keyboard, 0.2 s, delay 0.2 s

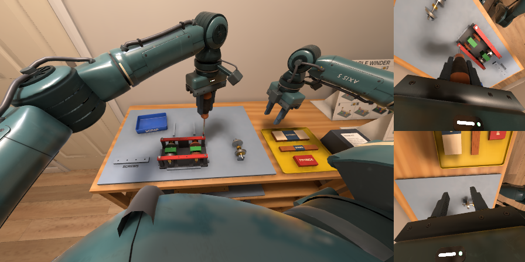R 297 339 395, 0 100 0, 23 0 -97, 50. L 27 269 354, 0 100 0, -83 0 -55, 29. Base. Head -18 47. Camera 497, 0 73 68, 100 0 0

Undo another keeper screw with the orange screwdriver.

L> f5 e8 x29
